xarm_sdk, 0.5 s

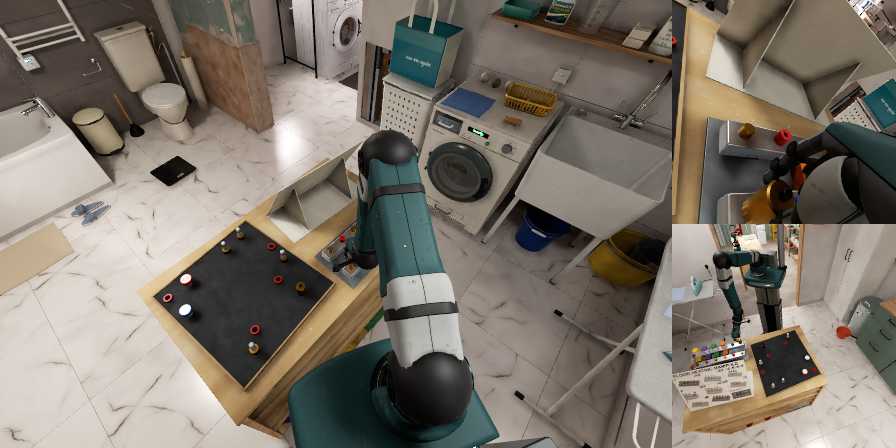R 517 -75 99, 0 0 -100, 98 -19 0, 8, tips 3 30 125, 30 62 126, 6 44 70. Base. Head -18 52. Camera 12 149 1001, 59 -19 -79, -31 -95 0
arm.set_servo_cartesian([516.6, -75.0, 99.2, 179.7, 0.1, 79.0])
arm.set_gripper_position(71)
arm.move_thumb(2.9, 30.2, 125.0)
arm.move_index(29.6, 62.2, 125.8)
arm.move_middle(6.0, 44.3, 70.2)
base.move(0.0, 0.0, 0.0)
head.move(-18.2, 51.8)

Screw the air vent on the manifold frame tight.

arm.set_servo_cartesian([516.4, -75.0, 99.2, 179.8, 0.2, 79.0])
arm.set_gripper_position(0)
arm.move_thumb(20.2, 44.6, 119.9)
arm.move_index(18.4, 49.7, 120.6)
arm.move_middle(6.0, 44.3, 69.4)
